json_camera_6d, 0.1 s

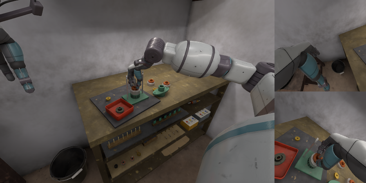R -11 -40 708, -1 84 55, -59 -45 67, 23, tips 22 37 153, 34 81 154, 8 79 153. L -361 -35 368, 0 85 53, 79 33 -52, 119, tips 22 14 152, 30 -130 154, 6 -130 154. Camera 448, 0 -85 -53
{"right": {"position": [-0.011, -0.040, 0.708], "rotation": [-0.808, 0.313, -0.499, -0.589, -0.448, 0.673], "gripper": 0.023, "thumb": [0.022, 0.037, 0.153], "index": [0.034, 0.081, 0.154], "middle": [0.008, 0.079, 0.153]}, "left": {"position": [-0.361, -0.035, 0.368], "rotation": [0.614, -0.418, 0.669, 0.789, 0.325, -0.521], "gripper": 0.119, "thumb": [0.022, 0.014, 0.152], "index": [0.030, -0.130, 0.154], "middle": [0.006, -0.130, 0.154]}}

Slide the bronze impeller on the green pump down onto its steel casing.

{"right": {"position": [-0.011, -0.037, 0.711], "rotation": [-0.813, 0.304, -0.496, -0.582, -0.446, 0.680], "gripper": 0.052, "thumb": [0.023, 0.018, 0.153], "index": [0.034, 0.091, 0.154], "middle": [0.008, 0.098, 0.154]}, "left": {"position": [-0.361, -0.035, 0.369], "rotation": [0.615, -0.417, 0.670, 0.789, 0.325, -0.522], "gripper": 0.119, "thumb": [0.022, 0.014, 0.152], "index": [0.030, -0.130, 0.154], "middle": [0.006, -0.130, 0.154]}}
